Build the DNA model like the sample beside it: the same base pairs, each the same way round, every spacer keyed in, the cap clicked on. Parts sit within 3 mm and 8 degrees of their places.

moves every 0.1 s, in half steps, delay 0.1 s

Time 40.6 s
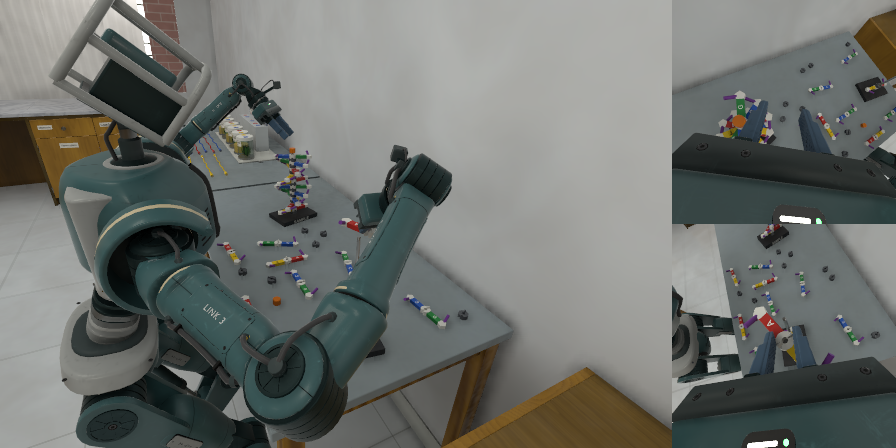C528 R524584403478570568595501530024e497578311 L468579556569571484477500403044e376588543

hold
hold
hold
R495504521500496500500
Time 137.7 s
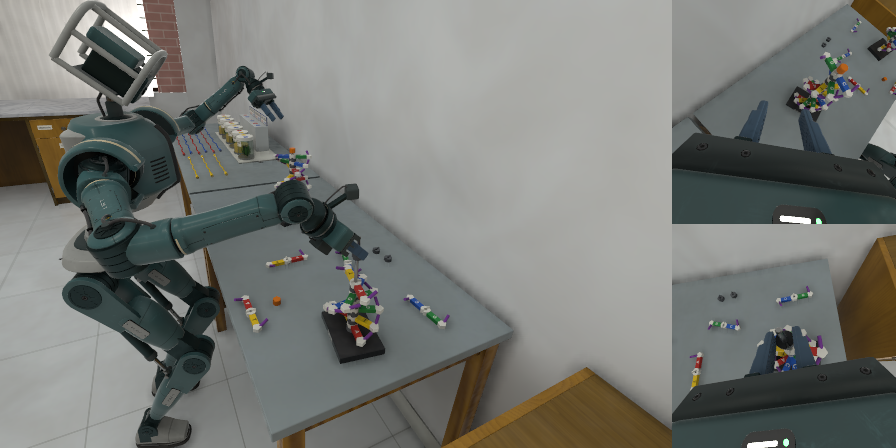C528 R521608415559570539555499417024e416585382 L447579623562570466453500412044e355587635

R500564500
R500544500
R500530500
R500516500
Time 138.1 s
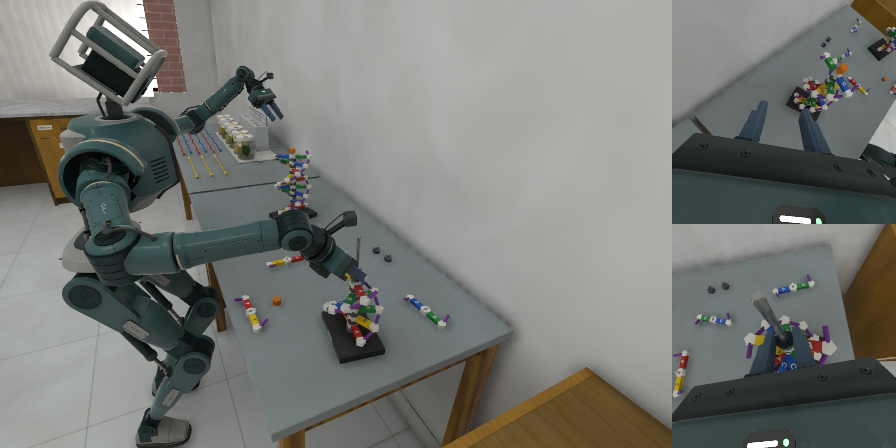C528 R520621415559570539555499417024e415588381 L447579623562570466453500412044e355587635

hold
hold
hold
R500500500500500500520
hold
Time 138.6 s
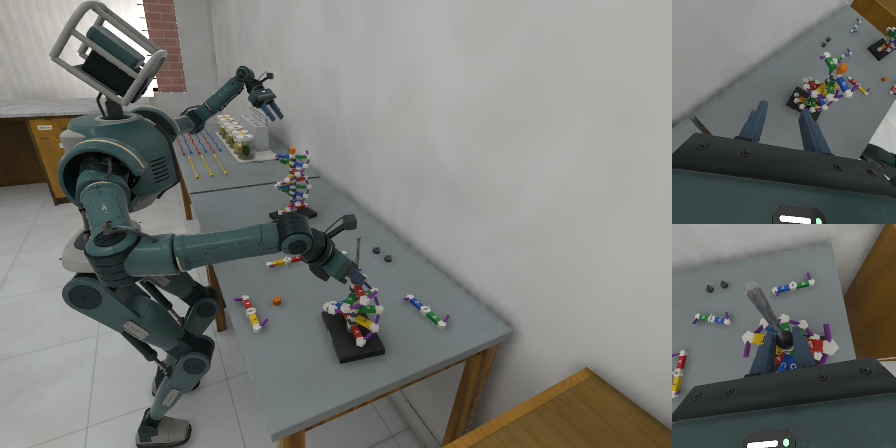C528 R520622415560570539555499417025e414589381 L447579623562570466453500412044e355587635

hold
R500500500
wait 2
R498498499
R486486493
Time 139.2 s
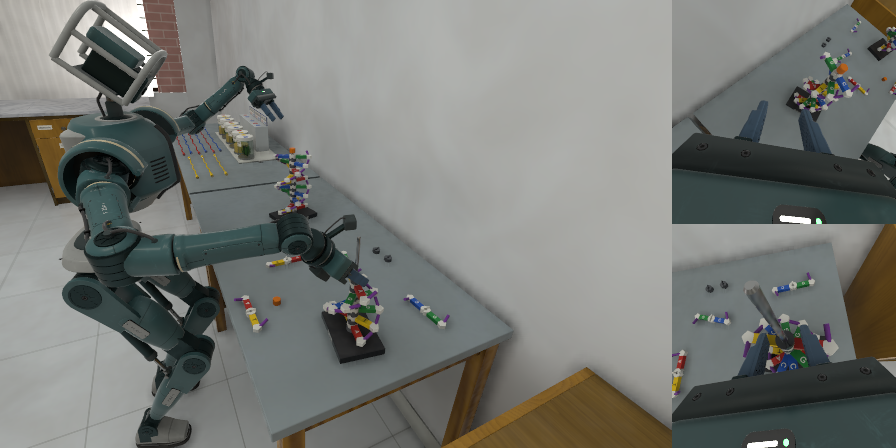C528 R520622415560570539555499417044e414589381 L447579623562570466453500412044e355587635

R467474487
R442474496500498500500
R423484510500496500500
R417504533500492500500
